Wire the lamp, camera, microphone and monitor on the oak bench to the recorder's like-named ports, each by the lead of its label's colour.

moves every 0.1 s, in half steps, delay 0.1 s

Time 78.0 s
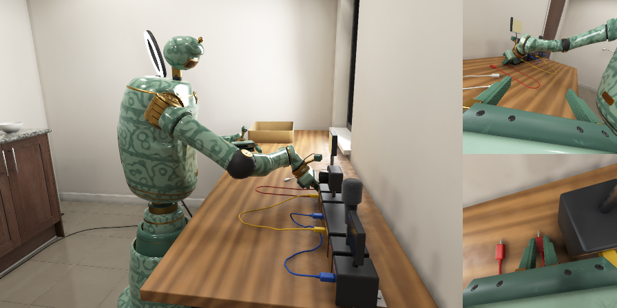C514 R593615535569571484477500403015e508568488 L520589610522507403402501478110e440585689

R453474509
R427460512
R412452510
R413452494
R418456469499500502500
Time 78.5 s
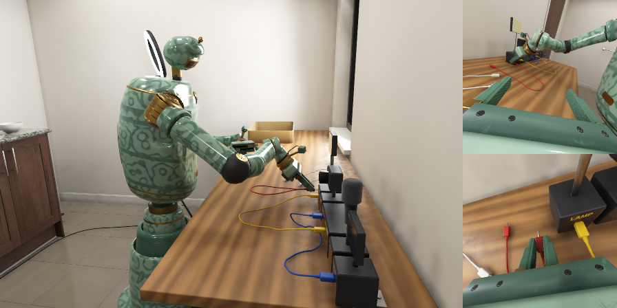C514 R576606537569570485478501403015e504570482 L520589610522507403402501478110e440585689

R439470435
R459482410
R468492399500498500500
R470494395
R469496397
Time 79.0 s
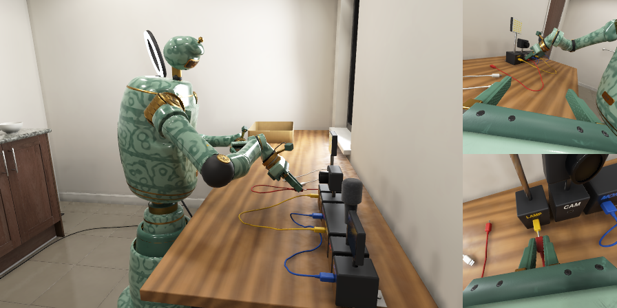C514 R562600516569571485479501402015e492565463 L520589610522507403402501478110e440585689

R469498397
R470498398500498500500
R469500397
R469498397500498500500
R470500398
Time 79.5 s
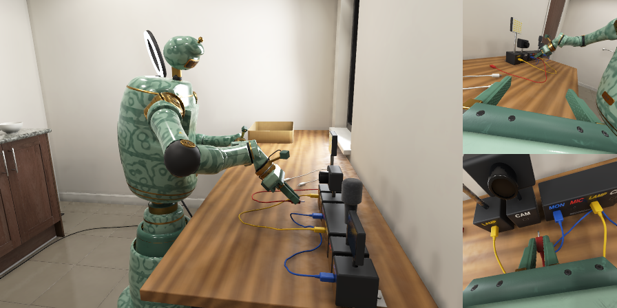C514 R554600488569571486480501402015e471551444 L520589610522507403402501478110e440585689

R479506399500498500500
R494512405
R518522439
R538528472
R537520489
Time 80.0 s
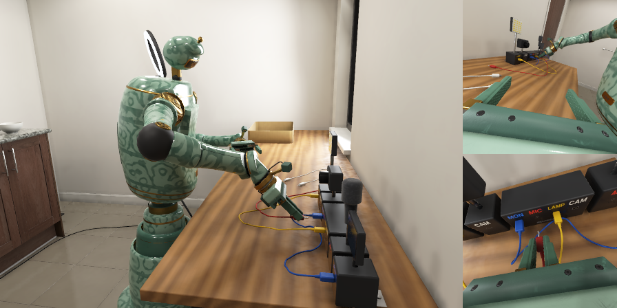C514 R554604466569571487481501402015e457538437 L520589609522507403402501478110e440585689

R524506496
R514500499
R509500501
hold
R502498501
